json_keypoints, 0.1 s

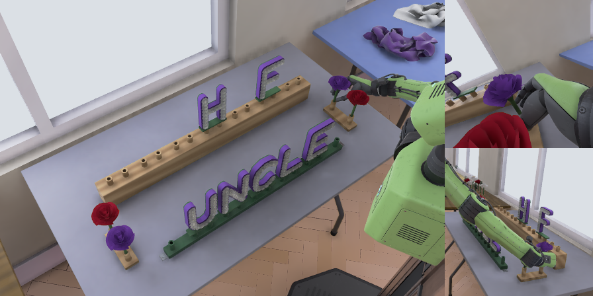R 355 -636 854, 62 57 -55, 68 -74 0, 28, tips 15 24 124, 21 66 125, 4 66 126, -12 69 121. Base. Camera 226 651 2055, 27 -56 -79, -90 -44 1
{"arm": {"points": [280.8, -704.3, 920.0, 338.6, -618.8, 854.3, 370.7, -653.9, 854.1], "thumb": [15.3, 23.8, 124.3], "index": [21.3, 66.5, 125.4], "middle": [4.0, 66.3, 125.6], "ring": [-12.5, 69.2, 121.2]}, "base": [0.0, 0.0, 0.000]}

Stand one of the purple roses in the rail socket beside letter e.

{"arm": {"points": [280.9, -702.6, 920.0, 341.7, -620.3, 854.2, 368.3, -649.6, 854.1], "thumb": [15.3, 27.8, 124.3], "index": [21.3, 61.5, 125.4], "middle": [4.0, 60.3, 125.6], "ring": [-12.5, 65.2, 121.2]}, "base": [0.1, 0.0, 0.000]}
